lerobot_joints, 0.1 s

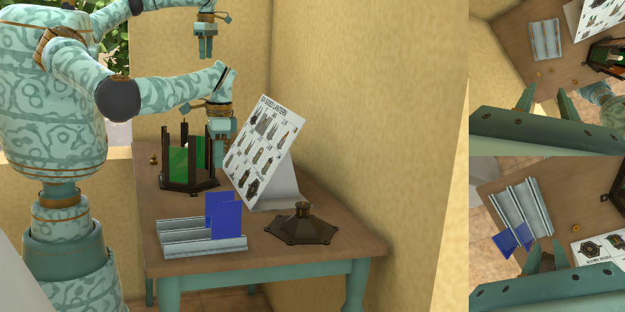R joints 67 66 -62 110 117 -114 -97, 435 -349 961, 0 1 -100, 8 100 1, 24. L joints 132 47 -117 83 151 -114 32, 517 328 1161, 0 0 -100, -60 -80 1, 43. Torso joints 340. Base. Camera 206 -1505 1336, 22 93 -29, 97 -22 2
{"right_j1.pos": 66.7, "right_j2.pos": 66.3, "right_j3.pos": -62.4, "right_j4.pos": 110.2, "right_j5.pos": 117.1, "right_j6.pos": -114.4, "right_j7.pos": -96.8, "right_grip.pos": 22, "left_j1.pos": 132.5, "left_j2.pos": 47.3, "left_j3.pos": -117.4, "left_j4.pos": 83.4, "left_j5.pos": 151.0, "left_j6.pos": -113.8, "left_j7.pos": 31.8, "left_grip.pos": 39, "t1.pos": 340.2, "forward.pos": 0.0, "left.pos": 0.0, "turn_left.pos": 0.0}

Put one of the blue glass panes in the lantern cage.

{"right_j1.pos": 61.4, "right_j2.pos": 71.9, "right_j3.pos": -58.8, "right_j4.pos": 105.0, "right_j5.pos": 114.4, "right_j6.pos": -108.8, "right_j7.pos": -113.5, "right_grip.pos": 22, "left_j1.pos": 132.4, "left_j2.pos": 47.3, "left_j3.pos": -117.4, "left_j4.pos": 83.4, "left_j5.pos": 151.0, "left_j6.pos": -113.9, "left_j7.pos": 31.8, "left_grip.pos": 39, "t1.pos": 340.2, "forward.pos": 0.0, "left.pos": 0.1, "turn_left.pos": 0.0}
